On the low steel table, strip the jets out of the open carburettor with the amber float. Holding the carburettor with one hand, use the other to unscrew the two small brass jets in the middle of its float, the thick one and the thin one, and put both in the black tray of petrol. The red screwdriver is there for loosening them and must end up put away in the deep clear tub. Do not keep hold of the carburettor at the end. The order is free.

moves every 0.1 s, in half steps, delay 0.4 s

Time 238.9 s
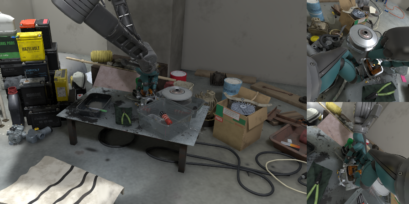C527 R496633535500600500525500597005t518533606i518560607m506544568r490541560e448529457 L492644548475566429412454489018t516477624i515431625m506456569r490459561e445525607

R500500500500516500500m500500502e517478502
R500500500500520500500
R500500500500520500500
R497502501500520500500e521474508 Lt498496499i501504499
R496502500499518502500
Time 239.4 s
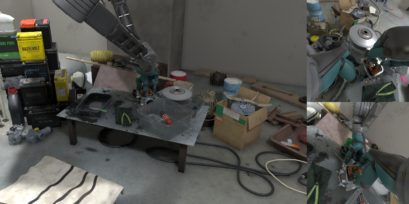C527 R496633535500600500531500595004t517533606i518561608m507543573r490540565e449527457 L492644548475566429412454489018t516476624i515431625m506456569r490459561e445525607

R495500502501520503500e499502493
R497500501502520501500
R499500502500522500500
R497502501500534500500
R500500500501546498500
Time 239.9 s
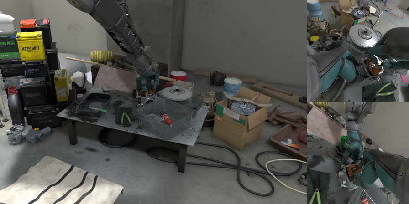C527 R496633535500600500547500588004t517533606i518561608m507543574r490540566e453523457 L492644548475566429412454489018t515477624i516431625m506456569r490459561e445525607

R499502497499552497500e439560488
R500500500498562499500
R499498502501576498500
R497500501501586498500e440550540
R496500500499590497500
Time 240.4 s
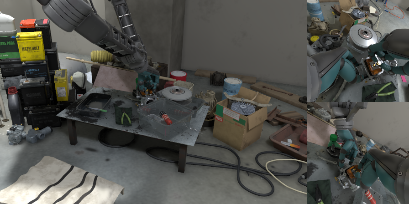C527 R495634534500600500574500567004t517533606i518561608m507543574r490540566e440537452 L492644548475566429412454489018t515476624i516431625m506456569r490459561e445525607

R496500503498590499500
R496500503500588500500
R496500504498566499500e490504566
R496500504498532499500
hold
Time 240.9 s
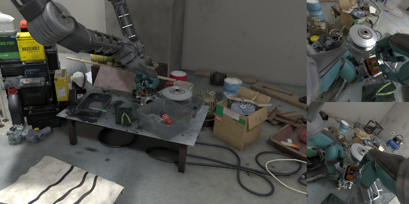C527 R495633534500600500600500497004t517533606i518561608m507543574r490540566e426548463 L492644548475566429412454489018t515477624i516431625m506456569r490459561e445525607

Ri500499500
Rt500504500i500495500
Ri501495500
Ri501495500
R499500502t500502500i501495500
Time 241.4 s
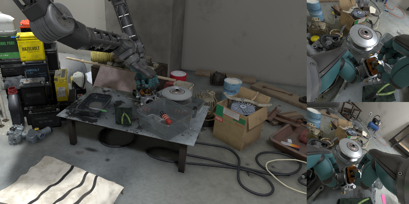C527 R495633534500600500595500467004t517533606i518561608m507543574r490540566e425549472 L492644548475566429412454489018t515477624i516431625m506456569r490459561e445525607

Ri500495500
Rt500502500i500495499
Rt500498500i500499499
Rt501505496i502493495m500500499r500500499
Rt502512492i503487491m500500497r500500497
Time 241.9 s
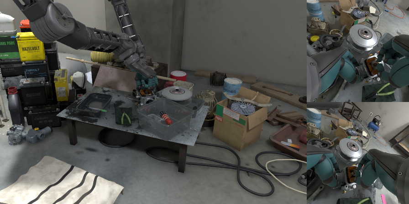C527 R495633534500600500595500468000t517538606i519554609m507543574r490540566e425549472 L492644548475566429412454489018t515477624i516431625m506456569r490459561e445525607

Rt502517488i503484488
Rt502517489m500500497r500500497e491502505
Rt503518488i504483488m500500497r500500497e479508510
R499500502m500500497e471512513
Rm500500497r500500497e468514515 Lt501496500
Rm500500497r500501497e470512516
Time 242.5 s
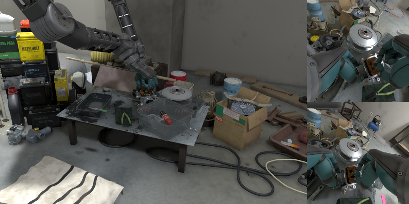C527 R495633534500600500595500468000t518537606i519553608m507543571r490540563e424549472 L492644548475566429412454489018t515477624i516431625m506456569r490459561e445525607

R496504503
R492510503500498500500t503519488m500500497r500501498
R492512503500470500500
R494514504500436500500e510502436
R491514500499416502500m500501498r499501499e522494419
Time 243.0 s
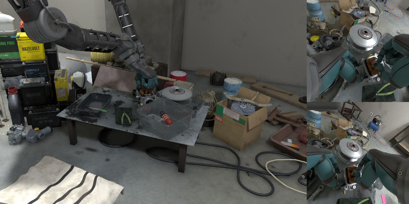C527 R495633534500600500595500468000t517537607i519552608m507543567r490541558e417552476 L492644548475566429412454489018t516477625i516431625m506456569r490459561e445525607

R492514498499410502500e533484425
R493514501499408502500e544472433
R493514505499410502500e562460446
R491512505501422503500
R490514502501436503500
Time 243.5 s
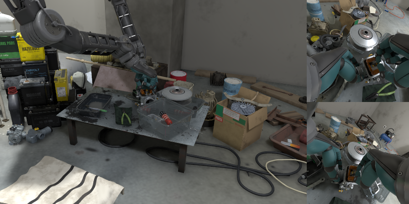C527 R495633535500600500599500513000t518537606i519552608m507544563r490542556e421550461 L492644548475566429412454489018t515477625i516432625m506456569r490459561e445525607

R490514502501444503500e553456497
R491514500499450502500
R490512502499456502500
R490512502499458502500e531474518
R491512500499460502500e510494521
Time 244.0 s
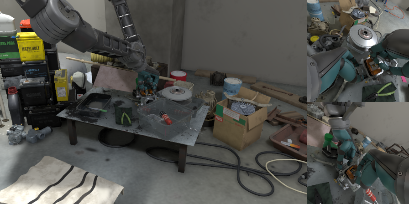C527 R496633535501600500567500574000t518537606i519552608m507544563r489542556e437539452 L492644548475566429412454489018t515477625i516432625m506456569r490459561e445525607

R488512501499462502500
R489512504500472500500
R490512502
Lt498495499
hold
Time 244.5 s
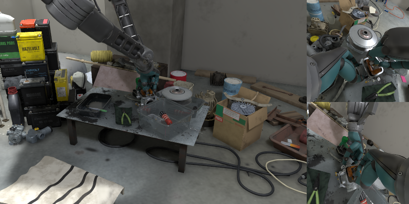C527 R496634535500600500534500594000t518537606i519552608m507544563r489542556e444533456 L492644548475566429412454489018t516477625i516432625m506456569r490459561e445525607

hold
R491508500
R494504499t501516491i504485490r500501500
R496502498t500507496i501493496
R499500497t500499500i500501500r500499500
Rt500497500i500503500r500499500
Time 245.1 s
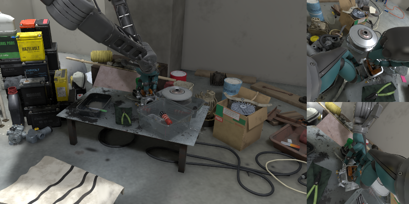C527 R496634535501600501526499597000t518537606i519552608m507544563r489542556e444534456 L492644548475566429412454489018t516477625i516432625m506456569r490459561e445525607

R502500496t500495500i499505500
Ri499508500m500499504r500499504
Rt499499500m500499506r501499505
Rm500501507r501499507
Rm500500506r500499506
